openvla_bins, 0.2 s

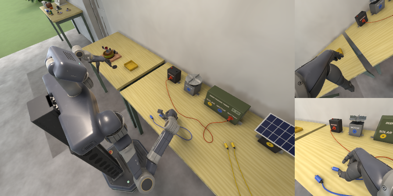R 126 123 1013, -36 21 91, 67 -62 40, 15, tips 15 26 125, 16 68 126, 6 43 74, -10 40 66, -21 39 59. L -349 -237 1150, 12 63 77, -78 53 -31, 96, tips 15 12 123, 21 -106 124, 4 -106 125, -13 -107 122, -28 -104 102. Base. Camera 925, -12 -63 -77

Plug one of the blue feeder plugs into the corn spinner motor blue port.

120 132 146 129 127 128 40 128 128 128 128 128 128 128 128 128 128 128 128 128 128 128 128 128 128 128 128 128 255 128 128 128 128 128 128 128 128 128 128 128 128 128 128 128 128 128 128
